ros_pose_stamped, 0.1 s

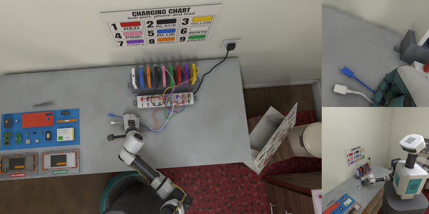R 400 -381 826, 22 21 -95, 70 -71 0, 0, tips 18 38 106, 19 53 107, 7 44 66, -10 41 59, -21 40 53. Base. Camera 166 -430 2091, 13 -11 -99, -70 -71 -1
pose: {position: {x: 0.3998, y: -0.3807, z: 0.8257}, orientation: {x: -0.914, y: -0.375, z: -0.143, w: 0.058}}
gripper: {position: 0.0000}
thumb: {thumb_x: 0.0175, thumb_y: 0.0383, thumb_z: 0.1056}
index: {index_x: 0.0195, index_y: 0.0531, index_z: 0.1067}
middle: {middle_x: 0.0066, middle_y: 0.0436, middle_z: 0.0656}
ring: {ring_x: -0.0099, ring_y: 0.0409, ring_z: 0.0586}
little: {little_x: -0.0213, little_y: 0.0402, little_z: 0.0532}
base: {forward: 0.0000, left: 0.0000, turn_left: 0.000}

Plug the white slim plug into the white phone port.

pose: {position: {x: 0.4081, y: -0.3733, z: 0.8457}, orientation: {x: -0.909, y: -0.374, z: -0.173, w: 0.067}}
gripper: {position: 0.0114}
thumb: {thumb_x: 0.0175, thumb_y: 0.0273, thumb_z: 0.1076}
index: {index_x: 0.0175, index_y: 0.0661, index_z: 0.1077}
middle: {middle_x: 0.0066, middle_y: 0.0436, middle_z: 0.0716}
ring: {ring_x: -0.0100, ring_y: 0.0406, ring_z: 0.0620}
little: {little_x: -0.0208, little_y: 0.0395, little_z: 0.0569}
